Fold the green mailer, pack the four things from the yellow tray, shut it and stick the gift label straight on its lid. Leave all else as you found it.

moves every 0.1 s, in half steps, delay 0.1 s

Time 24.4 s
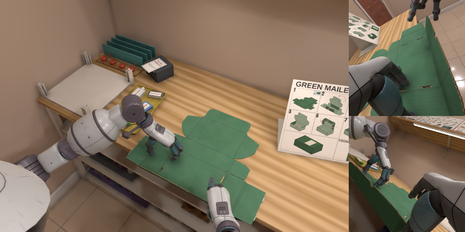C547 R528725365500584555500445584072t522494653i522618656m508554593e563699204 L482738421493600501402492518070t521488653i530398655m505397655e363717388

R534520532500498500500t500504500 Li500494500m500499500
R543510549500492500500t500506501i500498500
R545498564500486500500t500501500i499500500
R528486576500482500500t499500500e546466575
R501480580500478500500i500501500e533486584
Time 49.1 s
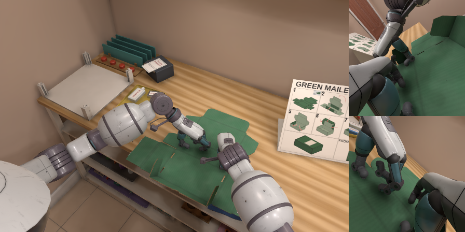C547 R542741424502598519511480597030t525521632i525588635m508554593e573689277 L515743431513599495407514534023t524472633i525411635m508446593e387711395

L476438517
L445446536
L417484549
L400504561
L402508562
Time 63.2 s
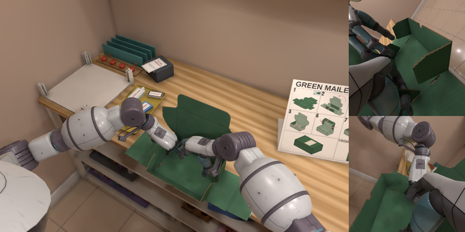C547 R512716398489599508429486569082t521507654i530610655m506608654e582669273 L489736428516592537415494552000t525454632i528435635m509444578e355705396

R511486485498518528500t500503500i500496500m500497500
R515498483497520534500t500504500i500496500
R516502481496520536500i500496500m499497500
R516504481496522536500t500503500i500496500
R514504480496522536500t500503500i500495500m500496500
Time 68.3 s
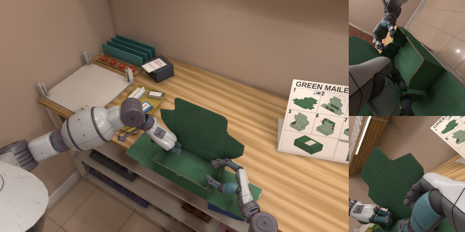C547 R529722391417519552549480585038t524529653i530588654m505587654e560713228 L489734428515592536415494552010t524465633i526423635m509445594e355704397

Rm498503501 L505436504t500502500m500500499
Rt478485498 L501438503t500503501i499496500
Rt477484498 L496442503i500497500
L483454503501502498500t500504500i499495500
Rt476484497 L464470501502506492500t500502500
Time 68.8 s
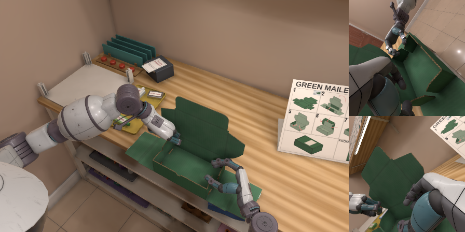C547 R529722391417519552549481585039t523529653i530588654m505589655e560712228 L487718428516592537415494552018t524469633i525416635m509445593e354698401

L445484500503508488500t500502500i500497500
Rt475484497 L432496499504508487500t500503500i500497500
Rt475484497 L427500500505510485500i500497500
Rm498500500 L427502500503510484500t500504500i499496500
L427502500502510486500t500502500
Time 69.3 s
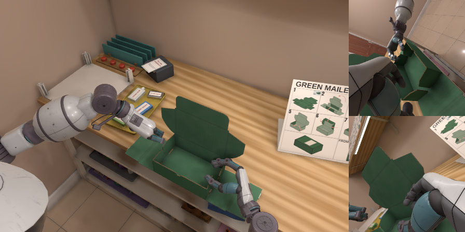C547 R529722391417519552549481585039t523529653i530588654m505589655e561712228 L470715427530587539419502558025t524474633i525410635m509445593e331695393

Rt474483496 L428502499502508486500t500504502i499496502
L428502499504508487500t500502501i500498501
Rm498500500 L428502499505510485500t498504505i499495506
Rt474483496 L445502500503508488500e428458466
Rt473483497 L474502503t498502503i499498503
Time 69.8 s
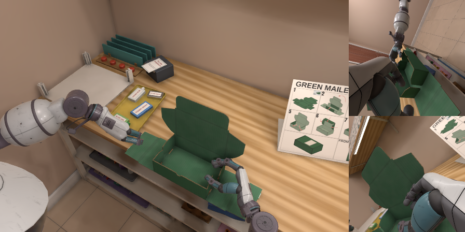C547 R529722391417519552549481585039t522529653i530588654m506589655e561712228 L452714425544581539424510564034t523479638i523404641m509445593e308685383

L498502504t499501502
Rt491495500i500499500m500499500
Rt497504499i500496499m500497499 Lt501501501
Rt498506499
Rt495502500i500498500 L503504504
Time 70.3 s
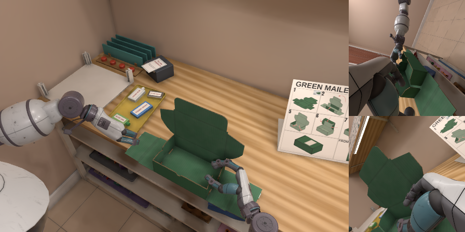C547 R529723391417520552549481585032t528534652i530585654m508587654e560713227 L451714425545581539424511565035t523480640i523404641m509445593e307684383

Rt494498501i500501501m498500501 L504508506
Rt493496501i500502501 L505508509
Rm498500500
Rt493496500i500501500m498501500 L503504504
Ri500501500
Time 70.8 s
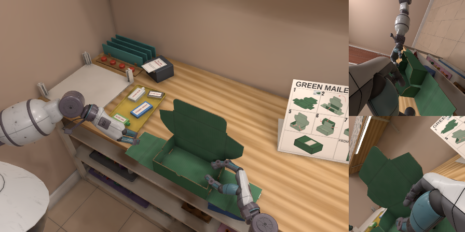C547 R529723391417519552549480585033t529533653i530586655m508587654e559713227 L452714426544581539424511565035t523480640i523404641m509445593e308685383

Ri500501500
Lt501501502i500498503m500500502
Lt501509508i501489510m499498518
Lt503520512i503477512m497477546
Lt497527509i504474508m497448555
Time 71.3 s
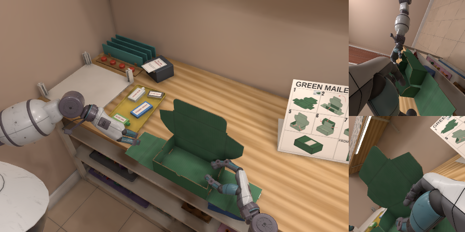C547 R529723391417519552549480585034t529533653i530587655m508587654e559714227 L452715426544581539424511565055t524491649i524390652m507442617e308685383

Lt496522504i506481502m498438538
Lt501513500m500455513
Lt500505499m500475500
Lm500486500
Li500499500m500492500
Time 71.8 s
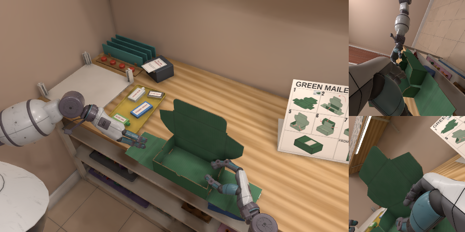C547 R529723391417519552549480585034t529533653i530587655m508587654e559714227 L452715426544581539424511565119t522514652i530371654m505373654e308685383

Lt499498500i500501500m500499500
Rt492496500 L492512503504502500500t500496501i500502501m500502500
L479524501513504502500t500496501i500502501m501500500
L470534499517504501500i500503501m500503500
Ri500501500 L468536498520504501500t500497501i500501500m500501500
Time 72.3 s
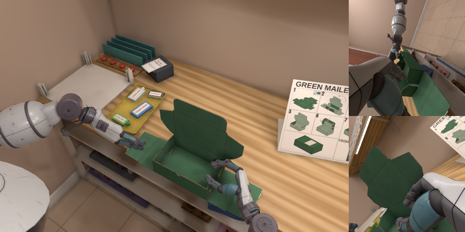C547 R529723391417519552549480585034t529533652i530587655m508587654e559714227 L448718426545578544426506567116t522510653i530374655m506372655e303682380

L467536500520504501500t500496501i500503500m500504500
Rt492495501 L469534501519504502500t500496500i500500499m500505500
L469536501519504502500t500496500m500505500
L469536501519504502500t500497500i500496498m500505500
L468536498518504500500t500496500i500499498m500505500
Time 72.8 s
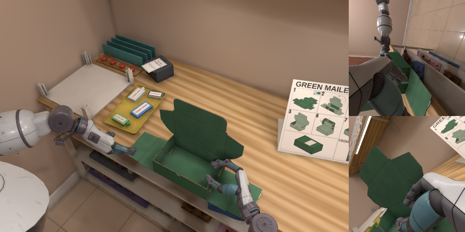C547 R529723391417519552549480585035t529533653i530588655m508587654e559714227 L439726425546570555428493569103t522504654i529382657m506379654e294675374

L467536500518504500500t499500500i500497498m500501500
L467538500519504502500t500492501i500498499m500502500
L469536501519504502500t500499500i500496499m500502500
L478546500523504502500t500498499i500501499m500505500
L490558502530504503500t500499499i500505499m500505500
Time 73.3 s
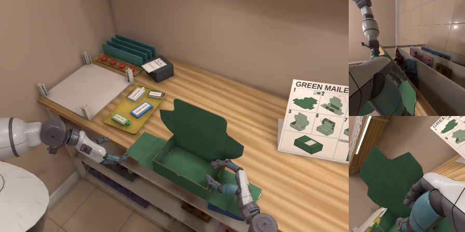C547 R529723391417519552549480585035t529533653i530588655m508587654e559714227 L431735425548559565431480569098t522499654i529379655m506384654e288666370

L502568501535506501500t500497500i500508500m500505500
L509570504537508502500t500495500i500510500m500505500
L516558517530506503500t500495500i500505500m500505500
L527536535517502501500i500504500m500503500
L531500541506500501500t500495500i500504500m500502500
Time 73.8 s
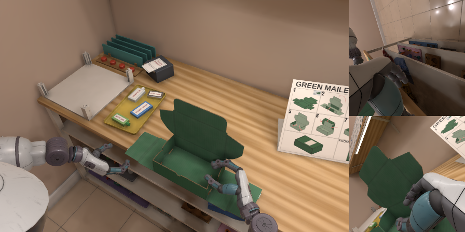C547 R529723391417519552549480585035t529533653i530588655m508588654e559714227 L433748428551541575434462565082t522493653i529390655m506391654e290680366

L525470536502500501500t500501500i501500500
L516438521t499500500i501500500m499500500
L512420508497500501500t500501500m500499500
L517410497489498499500i500501500m499500500
L528412491480496499500m500501500
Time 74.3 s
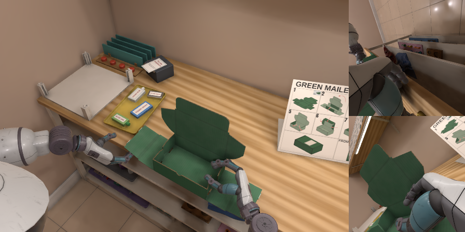C547 R529723391417519552549479585036t530532653i530588655m508589654e559714227 L437732432551542575434463566081t521492653i530392655m506391654e292676370

L540422486470494499500
L548432483463492498500
L550450484460492496500
R497524501496500503500 L547466485460492496500m499500500
L545480484459492498500
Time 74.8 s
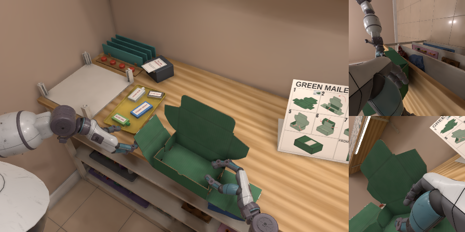C547 R529724391417519552549480585037t531532653i530588655m508590655e559713227 L447717427547562562430484570080t522492653i530392655m506392654e300681377

L544484483459492498500
L543488485459492498500
L539492488459492498500m499499500
L536498489459492498500
L536502489459492498500
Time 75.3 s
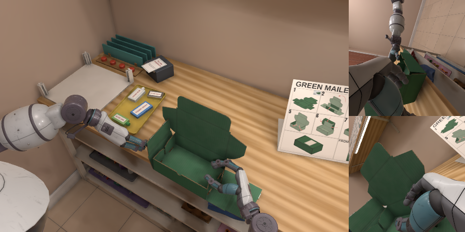C547 R529724391417520552549480585036t530532653i530588655m508589655e560713228 L457714421545580540425509566080t522492653i530392655m505392654e312690383

L535504488459492498500m500499500
L536502489460492496500
L535506488461492497500
L533510491461492499500
L525510494471494500500m501498500
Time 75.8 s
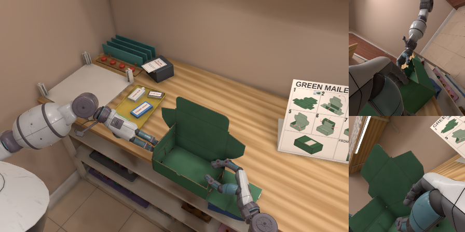C547 R529724391417520552549480585036t530532653i530588655m508589655e560713228 L465715416544589513421532553080t522492653i530393655m505392654e322698385

L513506500m501499500
Li500496500
L503502504500500500500m500501500
Li499495500
Li499494500
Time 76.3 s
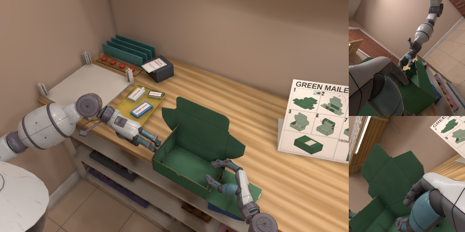C547 R529724391417520552549480585036t530532653i530588655m508589655e560713228 L466716416544589507421535550079t522492653i530395655m506392654e324699385

L505504503t500499500
L513508500491498500500
L526512497476494500500i500495499
L534514494463492498500i500494499
L536516495461492499500i500496500m500501500
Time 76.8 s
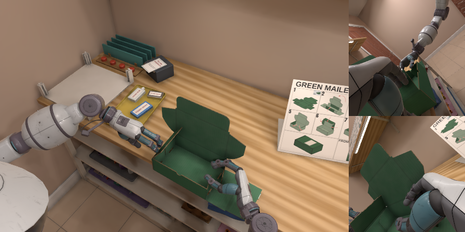C547 R529724391417520552549480585036t530532653i530588655m508589655e560713228 L470717414545589495420543542079t522492653i529393654m506392654e328703385

L531518495471496500500i501501500
L527518495484500501500t500493500i500507500m500502500
L522518495495504502500t500485500i500511500m500505500
L520518496501506503500t501476498i500516499m500508499
L517520497502508505500t501477497i500517499m500510499
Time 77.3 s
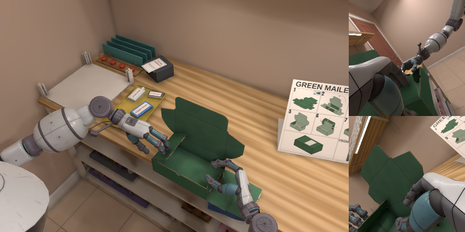C547 R529724391417520552549480585036t530533653i530588655m508589655e559713228 L476720412545588483420548536057t522477653i530402654m506397654e335707386

L516518499504508506500t501481496i500516498m500512499
L518516500506508512500t499512502i500495501m500502501
L518518500508510520500t499514503i500493502m500502501
L518518500510510525500t499514502i501490502m500500501
L518518500512510526500t500503500i501497500m500503500
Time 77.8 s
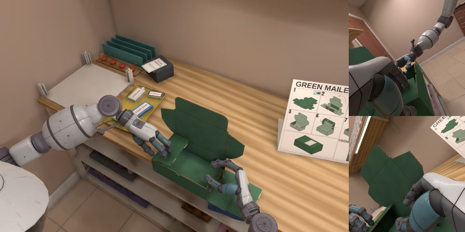C547 R529724391417520552549480585036t530533653i530588655m508589655e559713228 L479724411530594485418533546052t521477653i530404655m506407654e342705391

L515518501515510529500i500501500
L513520500518508533500t500498500
L513522502519506535500i500501500
L513522502519502535500t500494499i500503499m500501500
L512522503519498535500t500494499i500504499
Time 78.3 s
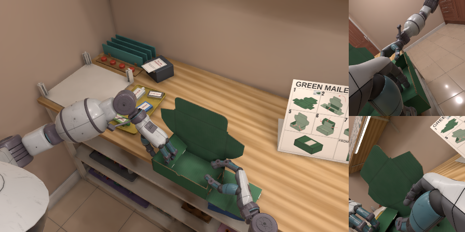C547 R529724391417520552549480585036t530533653i530588655m508589655e560713228 L481729411502600499415502553045t522473653i530407655m506408654e353699400

L512522503520496536500
L510520507517494530500i500501500
L508520506510496520500
L501520507
L497518505500498500500
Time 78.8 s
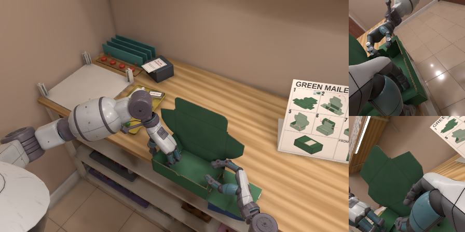C547 R529724391417520552549480585036t530533653i530588655m508589655e560713227 L481732412484598509415482550041t522470652i530409654m506408654e362696404

L495516506497498496500
L494514508496500494500
L494512508495500491500
L494510508495500491500
L495510506495500493500t500498500i500502500m500503500
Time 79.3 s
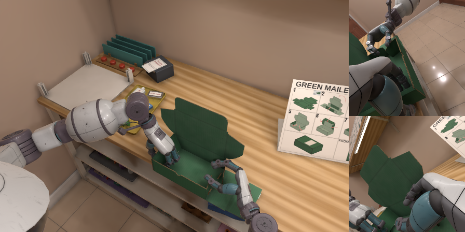C547 R529724391417520552549480585036t530533653i530588655m508589655e560713227 L479735413490599506414488550042t522470652i530409654m506408654e357698402

L497510507496500494500
L497508507495500496500t500498500i500502500
L495506506497500496500t500498500i500502500m500503500
L495506506497500496500t500498500i500502500
L496506505t500498500i500503500m500503500
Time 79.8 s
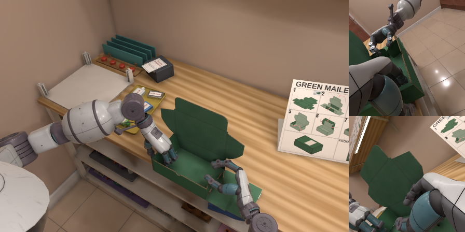C547 R529724391417520552549480585036t530532653i530588655m508589655e560713227 L478736413495600503414494550036t522468652i530411654m506410654e354699400

L497506505498500499500t500497500i500503500m500504500
L500504504t500496499i500504499
Lt500495499i500505499m500505499
Lt500495499i500505499m500505499
Lt500495499i500505499
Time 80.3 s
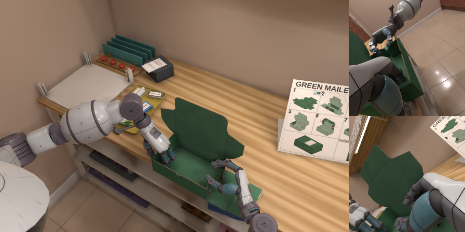C547 R529724391417520552549480585036t530532653i530588655m508589655e560713227 L478736414495600503414495550026t522462651i530416654m506414654e354699400

Lt500495499i500505499m500504499
Lt500495499i500505499m500504499
Lt500495499i500505499m500504499
Lt500495499i500505499m500505499
Lt500495499i500506499
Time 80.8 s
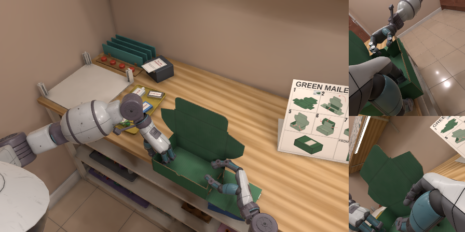C547 R529724391417520552549480585036t530532653i530588655m508589655e560713227 L478736414495600503414494550014t522454650i530421653m506419653e354699400

Lt500495499i500506499m500505499
Lt500495499i500506499m500505499
Lt501494498i500506498
Lt501493498i500506498m500504499
Lt501492498i500507498m500504499
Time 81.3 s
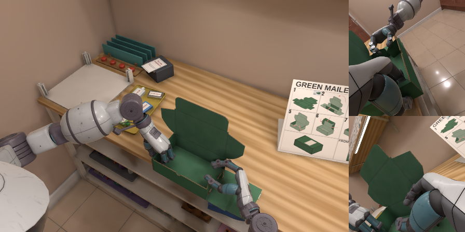C547 R529724391417520552549480585036t530532653i530588655m508589655e560713227 L478736414495600503414494550006t522451649i530425652m506423653e354699400

Lt501491497m500504499
Lt501490497i499508498m500505499
Lt501488496i499509497m500506498
Lt501487496i499510497
Lt501488496m501506498
Lt501491497i500507498m501505499
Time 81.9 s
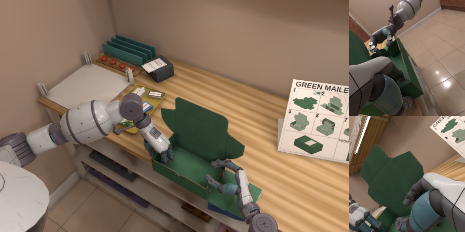C547 R529724391417520552549480585036t530532653i530588655m508589655e560713227 L478736414495600503414495550005t522450650i529426653m506424653e354699400

Lt501494498i500505499
Lt500496499i500504499m500504499
Lt500497499m500503499
Lt500496499i500504499m500504499
Rt491498500i500498500m498497500 Lt500497499i500503499
R496494498502502501500t491502499i500495499m498496499 Lm500503499
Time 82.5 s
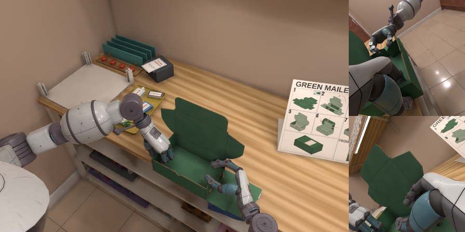C547 R529724391417520552549480585035t530533653i530588655m508589655e560713227 L478736414495600503414495550006t522452651i529426653m506424654e354699400

R491456496506502496500t492505499i500493499m498494499
R486444502508496488500t494508498i500492499m498494499
R483456512506488478500t499505499i500496500m499497500e537460524 Li500502500
R482482518503480470500t499494501i500504501m500502501
R485490522502478468500i500505501m500502501
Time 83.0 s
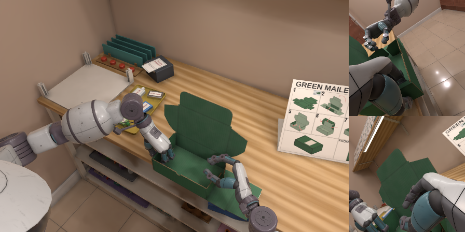C547 R526715393417529548540470587023t522538652i530580654m506583654e566706231 L478736414495600503414494550007t522452651i529426654m506424654e354699400

R485494522503478466500
R483492521503478466500t500499501
R483492521503478466500
R483492521502478468500m500499500
R482492520502478468500t500501500i500499500
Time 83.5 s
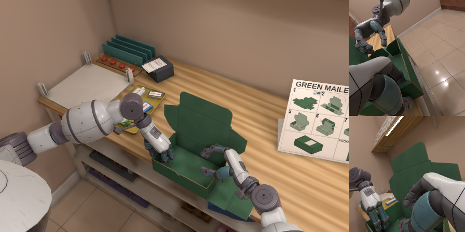C547 R521714397421552533512460591031t522532653i530584655m506584655e572699243 L478736414495600503414494550007t522452651i529426654m506424654e354699400

R482492520503478466500t500501500e522462552
R483492521503478466500
R483492521503478466500t500501500m500499500
R479494521500478467500t500502500i500499500
R479492521503480466500t500506499i500497500m500498500
